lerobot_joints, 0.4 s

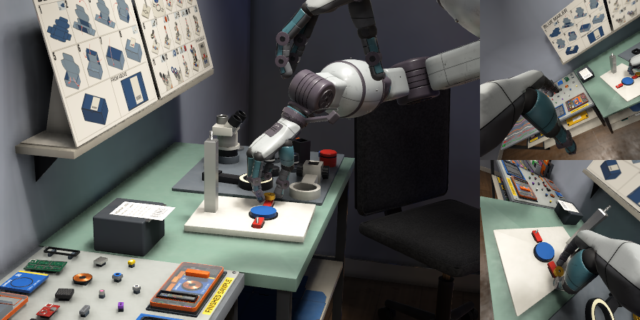R joints 89 35 -70 104 50 -64 28, 744 6 49, 0 0 -100, 79 62 0, 15, tips 18 33 153, 27 82 155, 9 55 88. L joints 95 87 -34 123 85 -86 35, 567 445 426, 0 0 -100, -100 0 0, 119, tips 22 14 152, 30 -130 154, 6 -130 154. Torso joints 411. Base. Camera 436 1715 662, 21 -93 -30, -98 -22 1
{"right_j1.pos": 88.9, "right_j2.pos": 35.2, "right_j3.pos": -70.3, "right_j4.pos": 104.1, "right_j5.pos": 49.6, "right_j6.pos": -63.5, "right_j7.pos": 28.2, "right_grip.pos": 13, "right_thumb_x.pos": 18.1, "right_thumb_y.pos": 33.3, "right_thumb_z.pos": 153.3, "right_index_x.pos": 26.7, "right_index_y.pos": 82.3, "right_index_z.pos": 155.3, "right_middle_x.pos": 8.9, "right_middle_y.pos": 54.8, "right_middle_z.pos": 88.0, "left_j1.pos": 95.2, "left_j2.pos": 87.4, "left_j3.pos": -34.5, "left_j4.pos": 123.3, "left_j5.pos": 85.1, "left_j6.pos": -86.5, "left_j7.pos": 34.8, "left_grip.pos": 100, "left_thumb_x.pos": 21.5, "left_thumb_y.pos": 13.6, "left_thumb_z.pos": 151.9, "left_index_x.pos": 29.9, "left_index_y.pos": -129.6, "left_index_z.pos": 153.6, "left_middle_x.pos": 5.8, "left_middle_y.pos": -130.1, "left_middle_z.pos": 154.5, "t1.pos": 410.7, "forward.pos": 0.0, "left.pos": 0.0, "turn_left.pos": 0.0}

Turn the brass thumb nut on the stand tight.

{"right_j1.pos": 88.9, "right_j2.pos": 35.1, "right_j3.pos": -70.3, "right_j4.pos": 104.0, "right_j5.pos": 49.6, "right_j6.pos": -63.5, "right_j7.pos": 28.3, "right_grip.pos": 0, "right_thumb_x.pos": 4.8, "right_thumb_y.pos": 45.7, "right_thumb_z.pos": 152.5, "right_index_x.pos": 39.9, "right_index_y.pos": 70.3, "right_index_z.pos": 154.5, "right_middle_x.pos": 8.9, "right_middle_y.pos": 54.8, "right_middle_z.pos": 88.1, "left_j1.pos": 95.2, "left_j2.pos": 87.4, "left_j3.pos": -34.5, "left_j4.pos": 123.3, "left_j5.pos": 85.1, "left_j6.pos": -86.5, "left_j7.pos": 34.8, "left_grip.pos": 100, "left_thumb_x.pos": 21.5, "left_thumb_y.pos": 13.6, "left_thumb_z.pos": 151.9, "left_index_x.pos": 29.9, "left_index_y.pos": -129.6, "left_index_z.pos": 153.6, "left_middle_x.pos": 5.8, "left_middle_y.pos": -130.1, "left_middle_z.pos": 154.5, "t1.pos": 410.7, "forward.pos": 0.1, "left.pos": 0.1, "turn_left.pos": 0.0}
